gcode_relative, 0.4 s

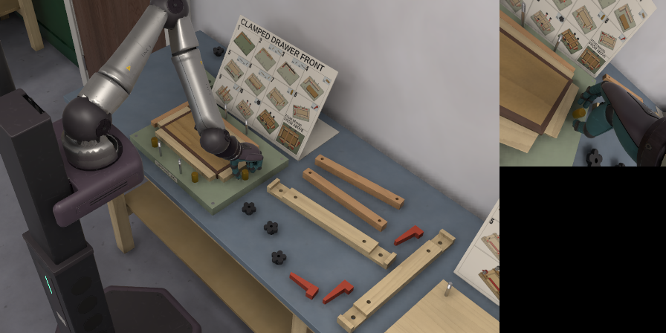R 445 -128 56, 0 0 -100, 100 0 0, 33, tips 15 23 124, 24 71 125, 6 71 125, -10 41 62, -22 40 56. Base. Camera -437 -1155 1440, 46 53 -71, 75 -66 0

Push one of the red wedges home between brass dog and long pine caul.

G91 G1 X-3.5 Y-6.0 Z22.7 A0.0 B0.1 C3.0 S32.2
M100 (index) -0.1 -1.3 0.3
M100 (ring) 0.1 0.0 2.2
M100 (little) -0.4 -0.4 1.6
